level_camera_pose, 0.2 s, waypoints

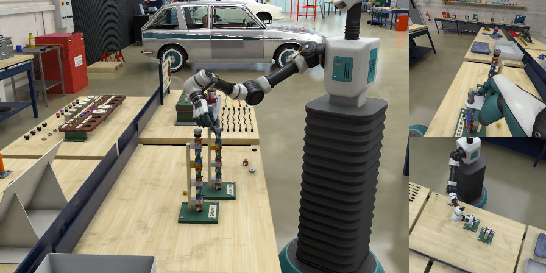R 36 546 1701, 52 85 -12, -23 0 -97, 16, tips 15 24 124, 15 65 126, 7 45 62, -10 43 56, -22 42 51. Base. Camera 1587, 0 32 95, 100 1 0
R509636675552585488477500403016t500500500i500500500m500500500r500500500l500500500 B500500500

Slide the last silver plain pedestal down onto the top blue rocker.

R509636675552585488477500403001t501505499i500495499l501500500
